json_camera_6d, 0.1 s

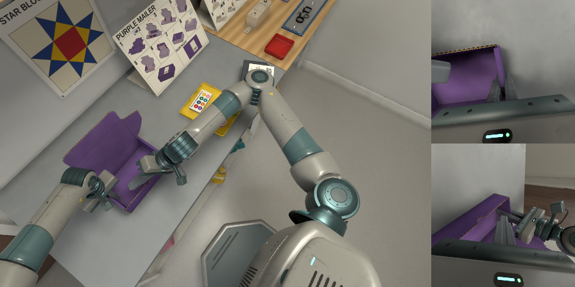R -284 144 808, -73 53 44, -54 -5 -84, 0. L -378 209 880, -2 41 91, -56 75 -35, 9. Base. Camera 911, 1 -41 -91
{"right": {"position": [-0.284, 0.144, 0.808], "rotation": [0.421, 0.846, -0.327, -0.544, -0.053, -0.838], "gripper": 0.000}, "left": {"position": [-0.378, 0.209, 0.880], "rotation": [0.828, 0.516, -0.219, -0.560, 0.751, -0.349], "gripper": 0.009}, "base": [0.000, 0.000, 0.000]}

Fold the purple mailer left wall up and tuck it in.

{"right": {"position": [-0.312, 0.190, 0.793], "rotation": [0.371, 0.853, -0.367, -0.482, -0.162, -0.861], "gripper": 0.000}, "left": {"position": [-0.378, 0.209, 0.880], "rotation": [0.828, 0.516, -0.219, -0.560, 0.753, -0.346], "gripper": 0.008}, "base": [0.000, 0.000, 0.000]}
